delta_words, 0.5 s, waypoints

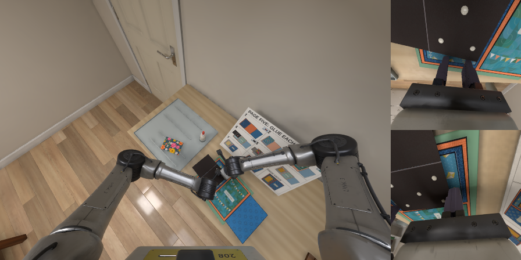R 175 768 86, 2 100 0, 78 -1 62, 0. L 48 769 -1, -1 100 0, 63 0 -78, 30. Base. Head 0 66. Camera 802, 0 91 41, 100 0 0

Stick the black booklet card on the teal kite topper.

R down 9 tipaway 0 L left 1 down 9 away 1 tipaway 0 B500500500
